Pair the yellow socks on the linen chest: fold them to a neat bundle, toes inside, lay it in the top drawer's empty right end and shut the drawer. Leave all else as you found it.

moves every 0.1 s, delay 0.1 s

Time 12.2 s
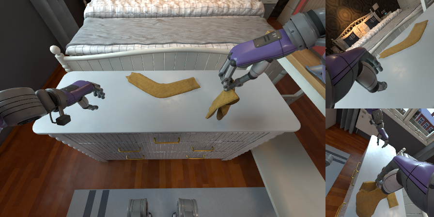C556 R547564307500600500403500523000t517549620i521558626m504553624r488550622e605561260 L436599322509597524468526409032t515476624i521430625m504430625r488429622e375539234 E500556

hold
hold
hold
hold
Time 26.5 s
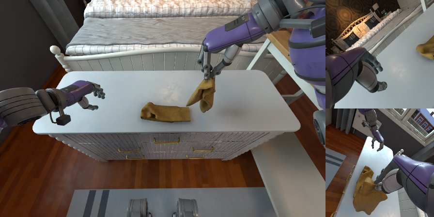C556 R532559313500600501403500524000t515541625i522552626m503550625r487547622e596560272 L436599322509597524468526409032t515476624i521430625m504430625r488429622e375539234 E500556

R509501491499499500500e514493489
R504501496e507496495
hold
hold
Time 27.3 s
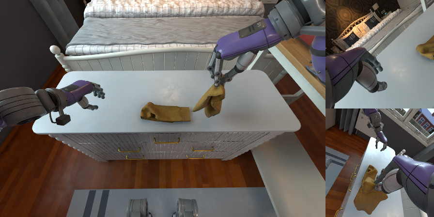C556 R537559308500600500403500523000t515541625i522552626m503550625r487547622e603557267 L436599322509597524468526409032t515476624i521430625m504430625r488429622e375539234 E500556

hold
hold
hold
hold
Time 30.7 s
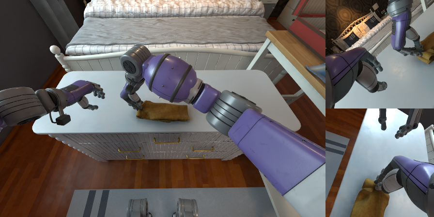C556 R474612323536592487413538531000t515542625i522553626m502550625r487547622e541567287 L436599322509597524468526409032t515476624i521430625m504430625r488429622e375539234 E500556

hold
hold
Rt504529485i497482492m502494496r499503501
Rt501505496i498502499m500511500r499514502
Rt500476501i499522501m501530502r498531502
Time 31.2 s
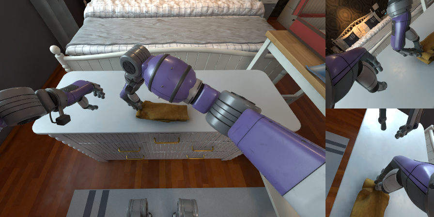C556 R473612323535593487413538531000t514542624i522553626m503550625r487549622e541567287 L436599322509597524468526409032t515476624i521430625m504430625r488429622e375539234 E500556

Rt501466501i500532499m500533501r500535499
Rt501462500i500531498m502524499
Rt500480499i500517498m501513498r502512498
Rt500493499r501505499
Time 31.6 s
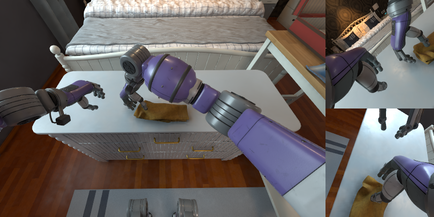C556 R473612323535593487413538531059t515509625i521585626m504583626r487584622e541567287 L436599322509597524468526409032t515476624i521430625m504430625r488429622e375539234 E500556

hold
hold
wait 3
R499499500
R498496500
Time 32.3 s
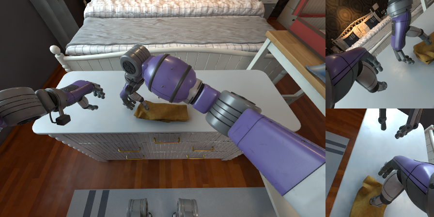C556 R473612323535593487413538531065t515506624i521587625m504587625r487587622e541567287 L436599322509597524468526409032t515476624i521430625m504430625r488429622e375539234 E500556

R497490500
R495483500
R497479500501500501500
R503478501
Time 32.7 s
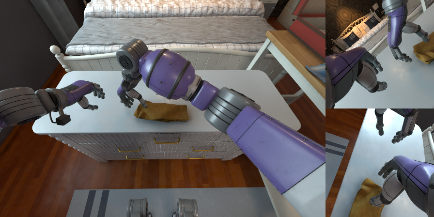C556 R472606323535593487412537531065t515506624i521587625m504587625r487587622e540565288 L436599322509597524468526409032t515476624i521430625m504430625r488429622e375539234 E500556

R516481503501501502500
R528485505501501504500
R540492506502501505500
R548496508502502506500
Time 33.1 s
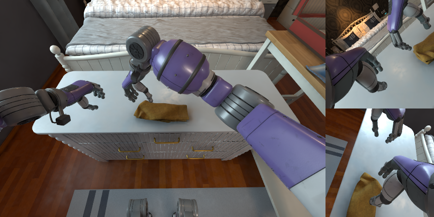C556 R480599325531595489411533532065t515506624i521587625m504587625r487587622e547565289 L436599322509597524468526409032t515476624i521430625m504430625r488429622e375539234 E500556

R553497508502502507500e552505488
R554497508503502507500
R552498508503502506500 L502500501500501500500
R552499507502501506500 L505500504500502500500
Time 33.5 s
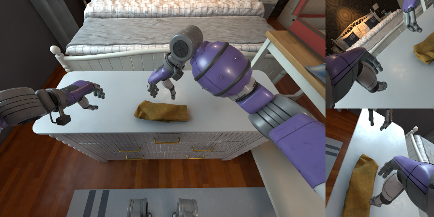C556 R502598328520598493409522536065t515506624i521587625m504587625r487587622e568568284 L436599322509597524468526409032t515476624i521430625m504430625r488429622e375539234 E500556

R554497508502501507500 L511499509500504500500
R553497508502502507500 L518498514500506500500
R553498508503502506500 L522498517500508500500
R553498508503502506500 L524498519500509500500
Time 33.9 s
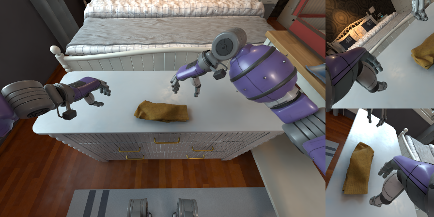C556 R528597332509600497409510539065t515506624i521587625m504587625r487587622e590568272 L443599327511597523460526412032t515476624i521430625m504430625r488429622e377544241 E500556

R550498508502501506500 L521498516500507500500
R545498507502501505500 L514499511500505500500
R534499505502501504500 L507500506500503500500
R523499503501501503500
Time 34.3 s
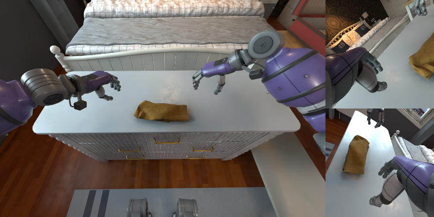C556 R545596335502600500409502541065t515506624i521587625m504587625r487587622e598566265 L450598332513597522453525416032t515476624i521430625m504430625r488429622e380548247 E500556

R512499502
R505500501
L500499500
hold
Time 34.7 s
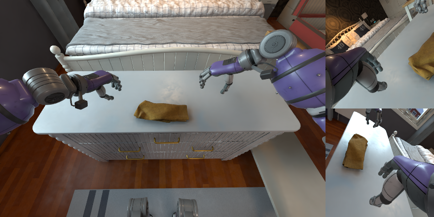C556 R550596336500600500409499541065t515506624i521587625m504587625r487587622e601565263 L450598332513597522452526416032t515476624i521430625m504430625r488429622e381548248 E500556

hold
B496500500
B485500500
B469500501
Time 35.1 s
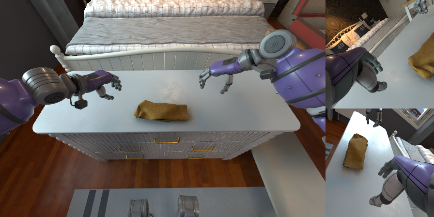C556 R550596335500600500409500541065t515506624i521587625m504587625r487587622e601565263 L450599332513597522452525416032t515476624i521430625m504430625r488429622e381548247 E500556

L500498497501500500500 B455499501
B447499501
B446499501
B452499501
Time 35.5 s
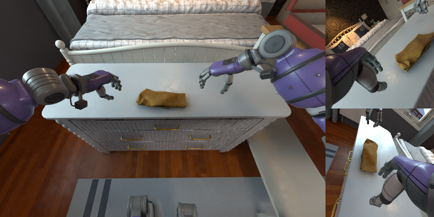C556 R550596335500600500409500542065t515506624i521587625m504587625r487587622e600565265 L450598332513597522452526416032t515476624i521430625m504430625r488429622e380548251 E500556

B465500501
B481500500
hold
hold
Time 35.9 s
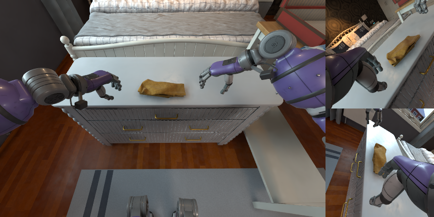C555 R552593343500600501409500541065t515506624i521587625m504587625r487587622e603563271 L452596339513596523453526416032t515476624i521430625m504430625r488429622e383546254 E500556

hold
hold
hold
hold
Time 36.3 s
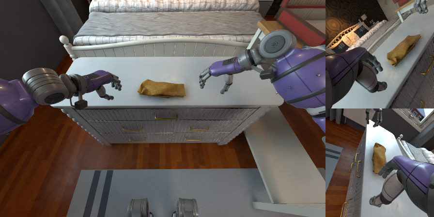C557 R551596339500600500409500542065t515506624i521587625m504587625r487587622e601565266 L451599336513597523452526416032t515476624i521430625m504430625r488429622e381548252 E500556

hold
L504503497501499500500
L509507494504497499500
L518514489507495498500
L526519484509494498500
